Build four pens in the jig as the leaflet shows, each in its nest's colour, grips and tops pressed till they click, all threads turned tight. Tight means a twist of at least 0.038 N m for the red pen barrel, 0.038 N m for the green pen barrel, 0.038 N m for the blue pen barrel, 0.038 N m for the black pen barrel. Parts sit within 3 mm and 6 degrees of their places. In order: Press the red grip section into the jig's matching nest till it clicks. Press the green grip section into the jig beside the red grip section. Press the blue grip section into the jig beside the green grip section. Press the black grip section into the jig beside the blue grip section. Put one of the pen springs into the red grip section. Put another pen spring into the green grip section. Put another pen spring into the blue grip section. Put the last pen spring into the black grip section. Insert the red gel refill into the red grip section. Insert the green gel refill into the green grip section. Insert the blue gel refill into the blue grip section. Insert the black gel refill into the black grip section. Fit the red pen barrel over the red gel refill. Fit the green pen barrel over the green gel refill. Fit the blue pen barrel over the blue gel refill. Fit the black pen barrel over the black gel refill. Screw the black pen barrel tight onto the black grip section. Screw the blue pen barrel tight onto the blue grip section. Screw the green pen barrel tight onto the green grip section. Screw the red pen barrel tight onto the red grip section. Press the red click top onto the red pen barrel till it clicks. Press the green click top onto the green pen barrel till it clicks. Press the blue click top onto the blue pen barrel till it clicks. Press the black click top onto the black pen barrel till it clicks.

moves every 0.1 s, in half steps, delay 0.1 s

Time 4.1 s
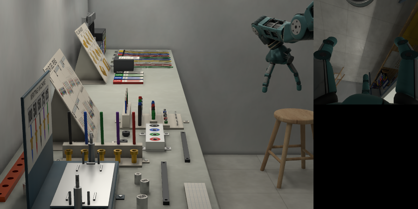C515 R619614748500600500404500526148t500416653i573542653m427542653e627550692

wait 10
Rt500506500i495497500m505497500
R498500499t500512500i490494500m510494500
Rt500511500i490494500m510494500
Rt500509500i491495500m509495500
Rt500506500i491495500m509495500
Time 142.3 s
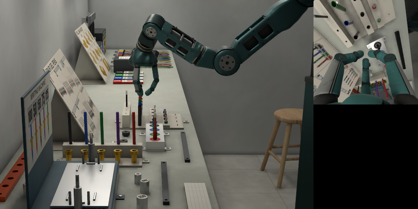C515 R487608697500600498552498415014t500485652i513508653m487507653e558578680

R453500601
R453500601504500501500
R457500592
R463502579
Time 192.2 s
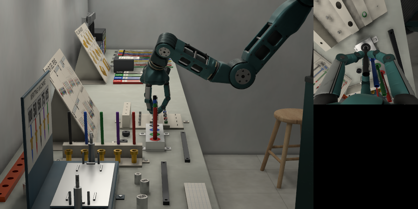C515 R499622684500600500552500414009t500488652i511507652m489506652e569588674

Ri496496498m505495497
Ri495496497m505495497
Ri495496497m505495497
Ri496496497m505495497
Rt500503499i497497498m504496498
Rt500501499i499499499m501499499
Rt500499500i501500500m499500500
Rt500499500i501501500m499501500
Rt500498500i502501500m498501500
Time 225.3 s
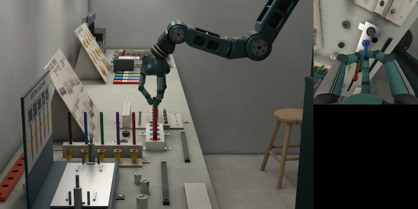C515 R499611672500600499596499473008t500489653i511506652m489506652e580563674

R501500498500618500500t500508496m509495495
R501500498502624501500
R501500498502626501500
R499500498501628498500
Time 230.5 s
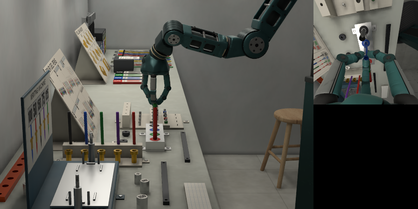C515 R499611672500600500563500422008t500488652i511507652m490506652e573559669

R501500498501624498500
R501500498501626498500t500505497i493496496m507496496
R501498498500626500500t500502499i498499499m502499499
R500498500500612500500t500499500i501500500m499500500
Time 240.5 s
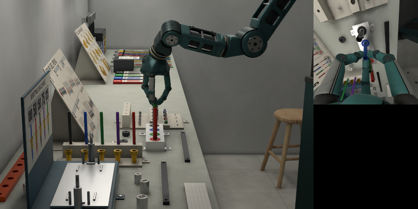C515 R499611672500600499563499423008t500488652i511506652m489506652e574560670

R498498499502626501500
R498498499501626498500t500504498i496498498m504497498
R498500499501626498500t500500499i499500500m500500499
R500498500501580498500t500499500i501500500m499501500
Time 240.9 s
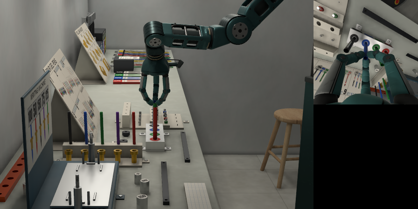C515 R499611672500600500469500405009t500488652i511506652m489506652e556543667

R500498500500500500500t500498500i501501500m498501500
R500500500498430499500t500498500i502501500m498501500
R502500499498392499500t500497500i502501500m498501500
R502500499500380500500t500496499i503502499m498501500
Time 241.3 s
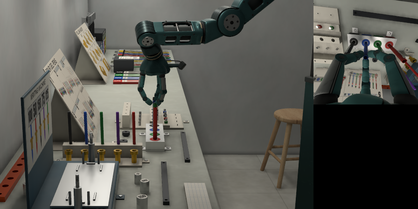C515 R498611672500600500478500403014t500485652i513508652m487508652e561549667

R502500501500376500500t500497500m498501500
R502500501500376500500t500498500i502501500m498501500
R501500502500374500500
R501500502499376502500
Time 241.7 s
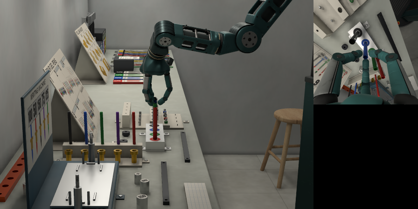C515 R499610671501600499561499421020t500482652i516509652m485509652e575560670

R501500502499376502500t500499500
R501500502501400502500t500505500i496498500m503498500
R499500502501444502500t500505500
R500500500500500500500i496498500
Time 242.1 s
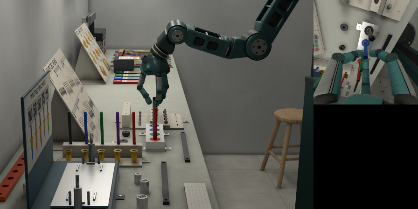C515 R499610672500600500599500486017t500484652i515508652m485508652e581564675

R500502500498552499500t500505500i496498500m503498500
R501502498500590500500t500502500i496498500m499500500
R500500500501614498500t500501500i499500500m501500500
R500500500501622498500t500503498i496498498m505497498
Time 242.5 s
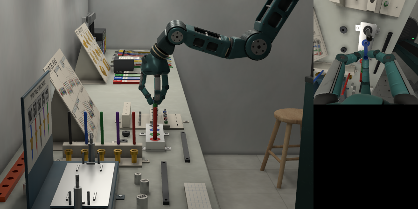C515 R499611672500600499590500456012t500487653i512507653m487508652e579563673

R498500499500626500500t500507496i492496495m509495495
R498500499502626501500t500508496i491495495m510494495
R498500499500624500500m508495495
R498498499500624500500t500504498i496498498m504498498
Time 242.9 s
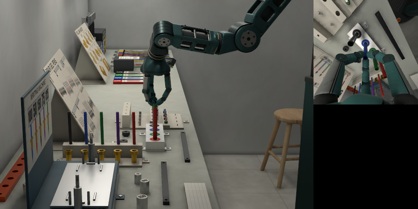C515 R499611672500600500523500403009t500487652i510506652m488507651e568555668

R498498499500624500500t500499500i500500501m499500500
R499498502501580498500t500499500i501501500m498501500
R499498502501500498500t500498500i502501500m498501500
R500500500500430500500t500498500i502501499m498501500
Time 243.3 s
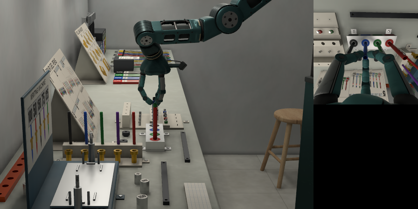C515 R499610672500600500448500415012t500485652i511507653m487507652e554541667

R502500499499392502500t500497500i502501500m497502501
R504500499500378500500t500497500i503502500m498501500
R504500501500374500500m499501500
R501500502500376500500
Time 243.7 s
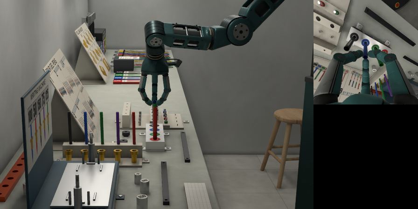C515 R499610671500600499521499402018t500482652i514508652m485509652e569556668

R501502502500376500500t500499500i502501500m499501501
R501502502501376502500
R502500501499374502500
R499498502499400502500t500505500i496498500m504498500
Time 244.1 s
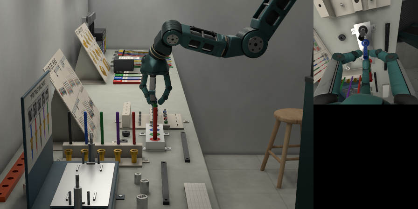C515 R499611672501600500589499454021t500481652i516510652m484509653e580563673

R498498501499444502500
R499502502500478500500t500505500m505497500
R502502501500494500500t500505500i496498500m505497500
R502502501t500500499i496498500m505497500
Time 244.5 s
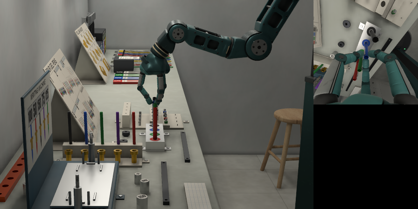C515 R498610672500600500600500491013t500486653i513508652m488507653e581564675

Rt500502499i498499499m502499499
Rt500505497i494497496m506497496
R500500500500516500500t500507498i494496496m506496496
R500500500500542500500
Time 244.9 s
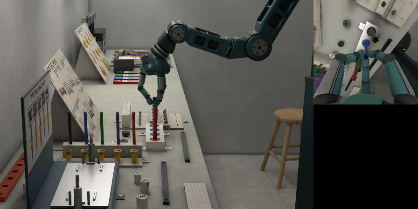C515 R499610672500600500600500490010t500486652i512507652m489506653e581564675

R502500501501572498500t500505498
R502500501501600498500
R501500498500618500500m506496496
R501500498500626500500t500506497i493496496m507496496
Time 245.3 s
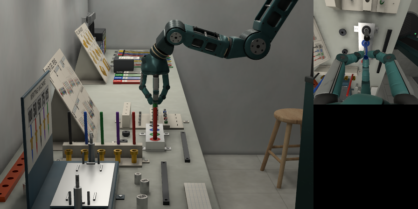C515 R499611672500600500578499438009t500488652i512507652m489506652e576561671

R500500500500626500500i492495495m508495495
R500500500501624498500
R501500498501626498500t500503499i496497498m504497498
R501498498500626500500t500499500i500500501m500500501
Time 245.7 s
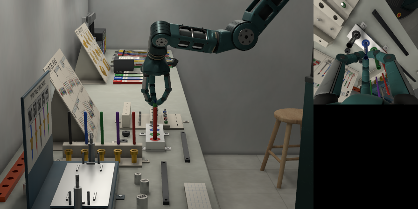C515 R499611672500600499512499401008t500488652i511507651m490506652e566553668

R500498500502586501500t500499500i501501500m499501500
R500500500502518499500t500499500i502501500m499501500
R500500500501452498500t500498499i502501499m498501499
R502500499498406499500t500497500i502501500m497502500
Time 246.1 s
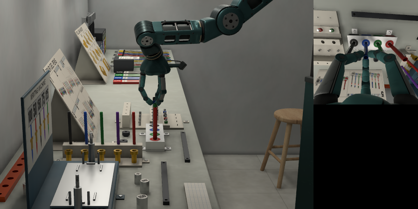C515 R498611672500600500460500408012t500486653i513508652m488507652e557545667

R502500499498382499500t500496500i502501500m496502500
R502500501499376502500i502501500
R501500502501400502500t500505500i497498500m504498500
R501500504502444501500t500505500i497498501m504498500
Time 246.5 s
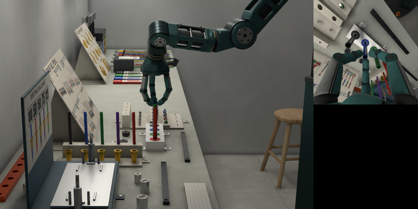C515 R499611671500600499539499408019t500482652i515509652m485509652e571558669

R499500502500478500500t500505500m504498500
Rt500500499i501500500m504497500
Rt500502499i497498498m503498499
Rt500506497i492495495m506496496
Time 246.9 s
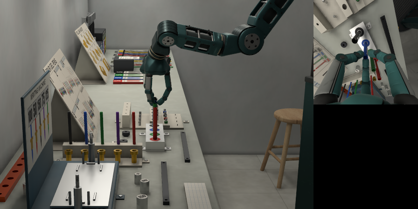C515 R499610672500600500554500416013t500486652i514508653m489506653e573559669

hold
hold
R500500500500534500500t500506497i492495496m506496496
R500500500500572500500t500507497i491495496m507496496
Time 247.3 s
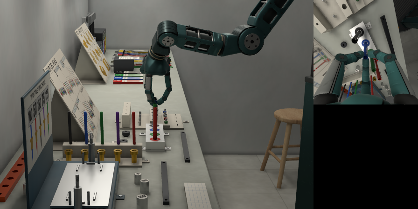C515 R499611672500600500552500415010t500487652i512507652m490506652e572558669

R500500500500602500500t500508497m508495496
R500500500500616500500t500509496i491494496m510494495
R498498499501624498500t500510495i490494494m511493493
R500498500501618498500t500509495i492495495m510494494
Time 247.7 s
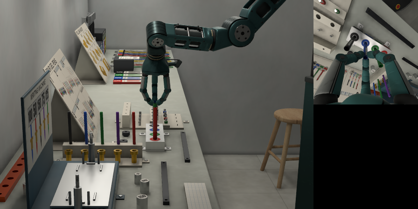C515 R499611672499600499492499400008t500487652i511506651m490506652e562550667

R501498502501592498500t500508497i494496497m507495496
R501498502500558500500i495496497m506496496
R502498501500528500500t500507497i492494496m507495496
Ri491494495m507495496
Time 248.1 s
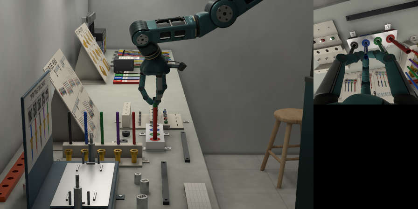C515 R499611672500600500431500428008t500488652i512507652m490506651e549535668

Rt500507496i489493494m509494495
Rt500509495i488492493m511493493
Rt500507497i491494495m509494495
Rt500502499i497498498m503498498
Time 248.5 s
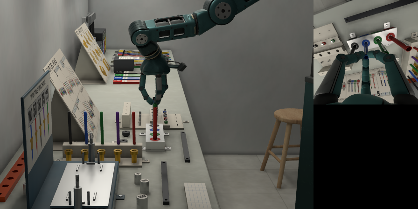C515 R499611672500600500430500429007t500489652i512507652m490506652e549535668

Rt500499500i501500500m499500500
Rt500499500i501501500m499501500
R501500498t500498500i502501500m498501500
Rt500498500i502501500m498501500
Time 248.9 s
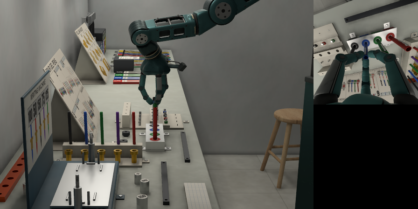C515 R499610672500600500430500429011t500486652i513507652m488507652e549535668

Rt500495500i504502500m496502500
Rt500495500m496502500
Rt500497500
hold
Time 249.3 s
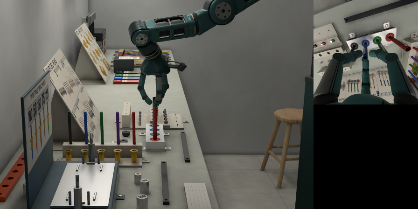C515 R499611672500600500430500429021t500481652i516509652m484509652e549535668

R500498500500496500500
R500490500500472500500
R500480500500444500500
R502472499500424500500
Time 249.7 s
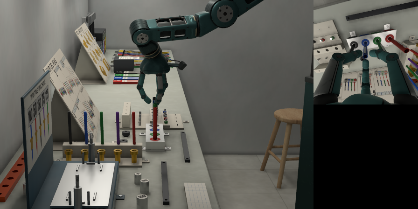C515 R498609672500600500440500420021t500481652i517510652m484509652e551537668

R502468492500416500500
R502478476500402500500
R503490457500386500500
R504500447502378501500
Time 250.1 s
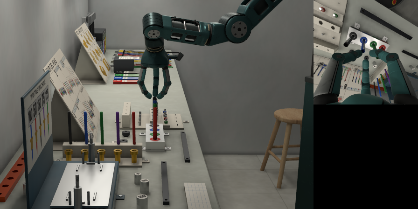C515 R499604667500600499511499401021t500481652i517510652m484509652e564552665

R501504449502376501500
R501516465500378500500
R502528484498378499500
R502532499498378499500
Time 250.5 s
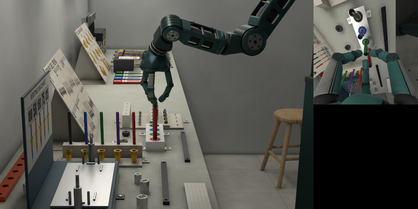C515 R499606659501600500577500437022t500481652i517510652m484509652e573558665

R499526502499386502500t500503500i498499500m501499500
R499514502499422504500t500505500i496498500m503498500
R499506502498462501500t500505500
Rt500505500i496498500m503498500
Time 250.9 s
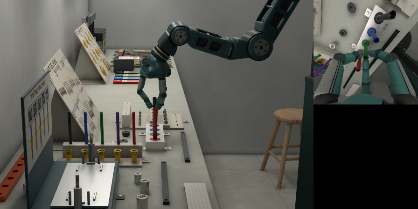C515 R499610659500600500600500500015t500485652i514508652m486508652e581564671

Rt500505500i496498500m503498500
Rt500500499i496498500m503498500
R502500501t500499499i499500500m504498500
Rt500503499i498499499m501499499
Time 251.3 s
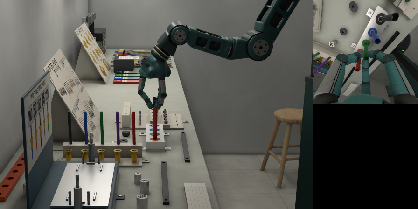C515 R499610659500600500600500501011t500486652i512507653m488507653e580564671

Rt500508498i494497497m505497497
R500500500500520500500i493496496
R500500500500558500500t500507497m505497497
R502500499501592498500m506496497
